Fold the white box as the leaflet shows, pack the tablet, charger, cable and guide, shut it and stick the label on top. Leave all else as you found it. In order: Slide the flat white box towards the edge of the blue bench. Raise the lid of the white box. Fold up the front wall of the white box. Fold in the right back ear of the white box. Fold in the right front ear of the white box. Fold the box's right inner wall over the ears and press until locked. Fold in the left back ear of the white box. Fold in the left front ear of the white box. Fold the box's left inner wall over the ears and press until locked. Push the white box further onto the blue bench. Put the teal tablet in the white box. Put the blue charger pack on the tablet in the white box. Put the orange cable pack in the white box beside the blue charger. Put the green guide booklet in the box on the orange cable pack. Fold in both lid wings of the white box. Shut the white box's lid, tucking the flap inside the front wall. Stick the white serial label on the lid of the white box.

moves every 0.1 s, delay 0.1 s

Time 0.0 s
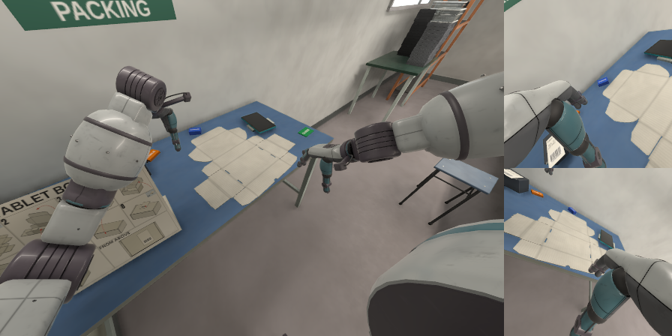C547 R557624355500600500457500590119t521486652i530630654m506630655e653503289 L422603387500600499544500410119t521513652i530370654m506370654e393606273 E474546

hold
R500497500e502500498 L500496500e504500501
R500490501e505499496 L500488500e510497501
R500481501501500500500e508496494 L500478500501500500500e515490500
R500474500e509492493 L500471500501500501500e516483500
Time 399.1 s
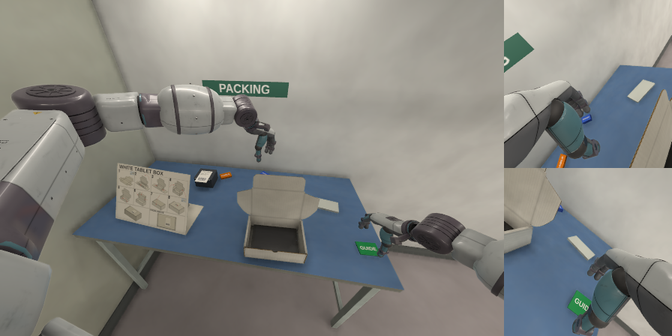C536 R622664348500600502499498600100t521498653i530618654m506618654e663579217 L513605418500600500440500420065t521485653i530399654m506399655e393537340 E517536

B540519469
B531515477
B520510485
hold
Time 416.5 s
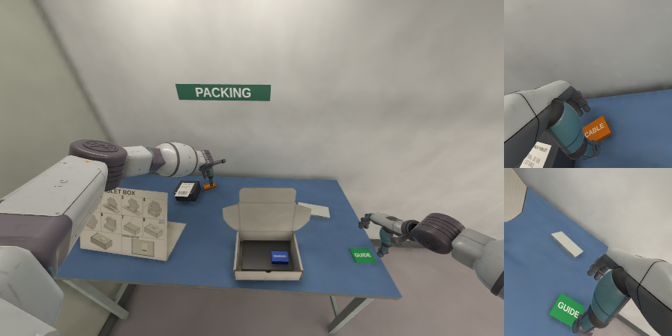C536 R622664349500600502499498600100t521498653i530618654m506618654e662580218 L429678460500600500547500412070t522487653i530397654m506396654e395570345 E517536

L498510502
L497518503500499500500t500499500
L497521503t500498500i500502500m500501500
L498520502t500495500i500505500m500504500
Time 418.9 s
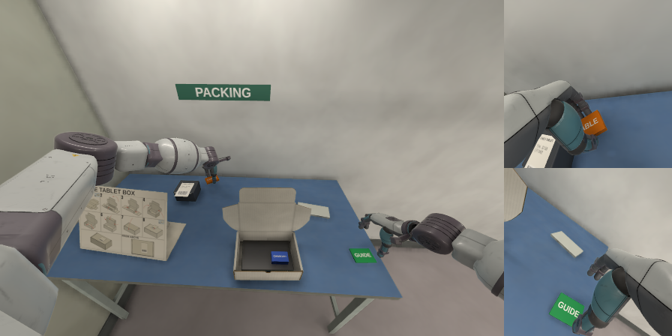C536 R622664348500600502499498600100t521498653i530618654m506618654e662580218 L438668454500600501547501412044t522475653i530411654m506410654e392564344 E517536

L503497498
hold
hold
hold
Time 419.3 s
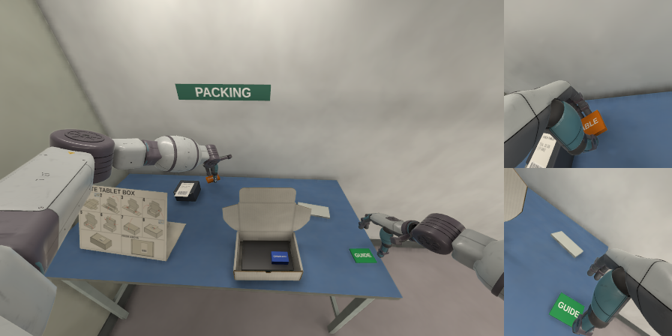C536 R622664348500600502499498600100t521498653i530618654m506618654e662580217 L439666453500600500547500412044t522475653i530411654m506410654e391562344 E517536

hold
hold
L500499500
L500499496
L501499488500501500500
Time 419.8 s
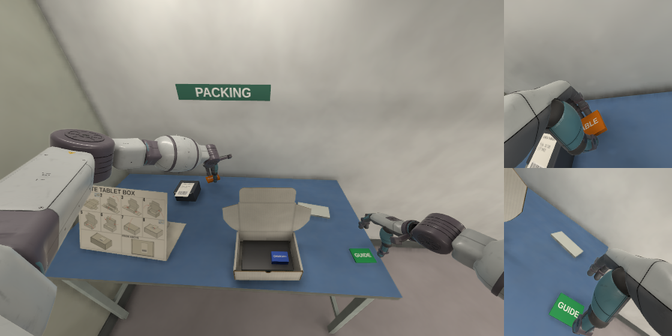C536 R622664348500600502499498600100t521498653i530618654m506618654e662579217 L439666453500600500547500412044t522475653i530411654m506410654e391562344 E517536

L502499476500504500500
L503498463500506500500
L504498453500507500500e469492481
L505497448499507499500e469491480
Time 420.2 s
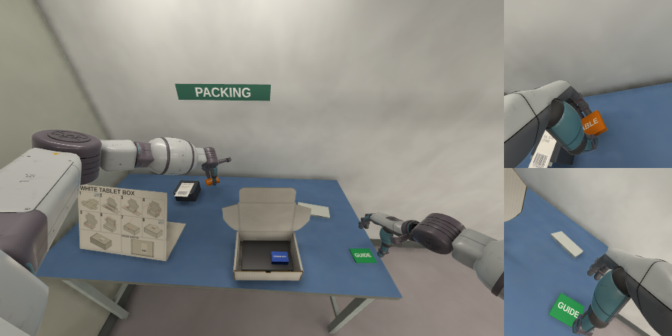C536 R622664348500600502499498600100t521498653i530618654m506618654e662579217 L440665443499600501543501410044t522475653i530411654m506410654e383561340 E517536

L506497447499508499500e469493479
L506498447499508500500e471496478
L506499447499508500500e473497478
L506496448499508499500e475496478
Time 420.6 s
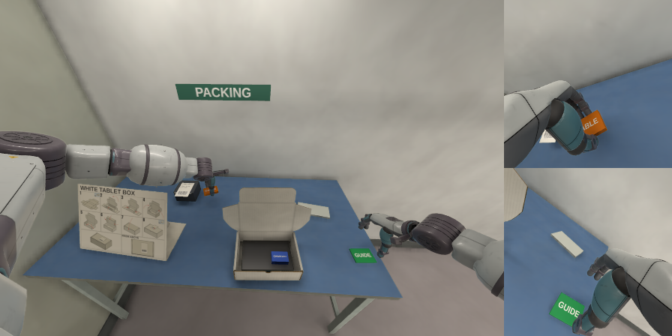C536 R622665348500600502499498600100t521498653i530618654m506618654e662580217 L442664421499600501532501405044t522475653i530411654m506410654e370558331 E517536

L505499446498508500500e476499478
L506497447499508500500e477499478
L506497447499508500500e479499478
L505498446499508500500e480500478
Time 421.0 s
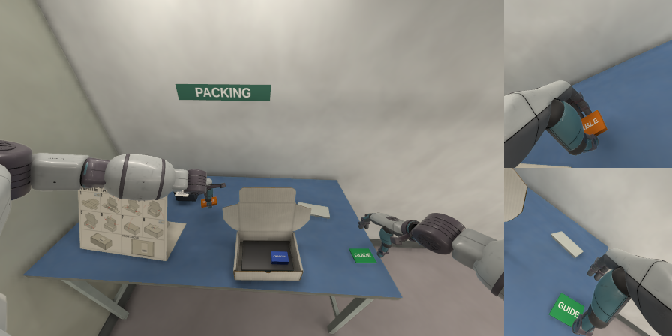C536 R622664348500600502499498600100t521498653i530618654m506618654e662579217 L445663398500600501521501402044t522475653i530411654m506410654e359557322 E517536

L506497447499508500500e481500478
L506498447499508500500e482502479
L506497448499508499500e484501479
L507499448498508500500
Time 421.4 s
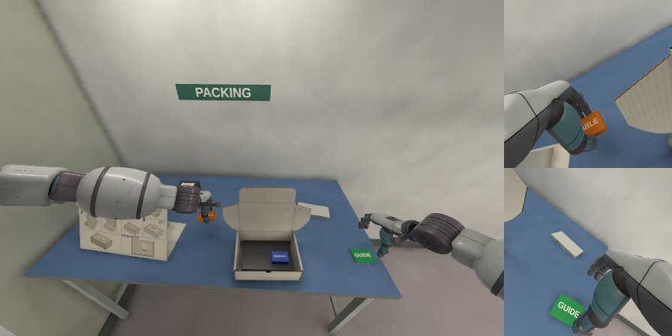C536 R622664349500600502499498600100t521498653i530618654m506618654e662579218 L447661376500600501509501400044t522475653i530411654m506410654e351558312 E517536

L513498452499507500500
L521501456499505500500
L531502463499503500500e515506520
L540502471e529507536
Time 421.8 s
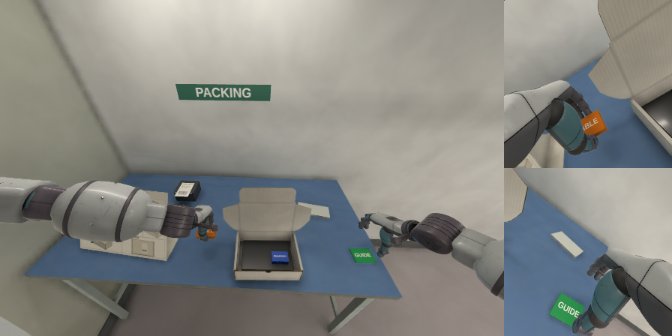C536 R622664349500600502499498600100t521498653i530618654m506618654e662580218 L452661355500600501499501400044t522475653i530411654m506410654e348559308 E517536

L547503480e540510545
L550504487e547513547
L552503492e552513546
L553503495e555513543
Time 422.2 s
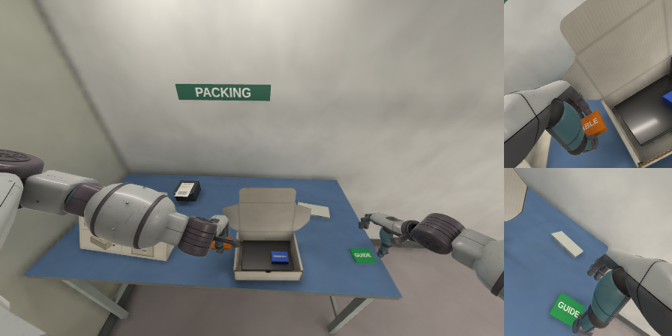C536 R622664348501600502499498600100t521498653i530618654m506618654e662579217 L471662344500600500498500400044t522475653i530411654m506410654e364564325 E517536

L552504496e556513538
L550504497e554513532
L541511498e546515523
L528520498e533517514
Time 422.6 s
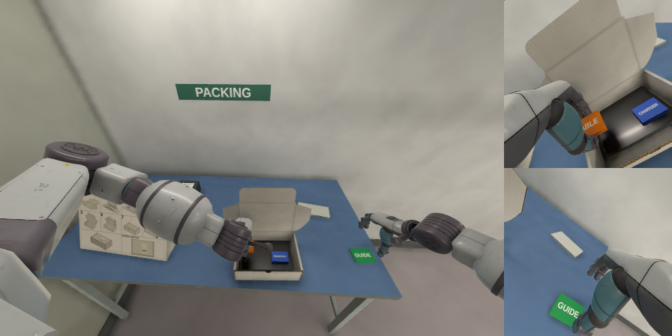C536 R622664348501600502499498600100t521498653i530618654m506618654e662579217 L493663343500600500498500400044t522475653i530411654m506410654e388569341 E517536

L516527499e521518506
L506533499e512520501
L500533500e506518498
L499529500e503515498
